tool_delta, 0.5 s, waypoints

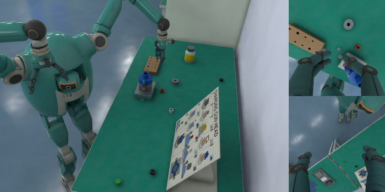R -368 672 871, 0 100 0, 74 0 67, 126, tips 0 -75 146, 12 74 147, -12 74 147. L 126 897 1435, -1 100 1, 25 1 -97, 28, tips 0 24 145, 12 -22 146, -12 -22 146. Base. Camera 1067, 2 64 77, 100 -3 0

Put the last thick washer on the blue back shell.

R500500500 L473520519499499483501t500500500i500500500m500500500 B500500500
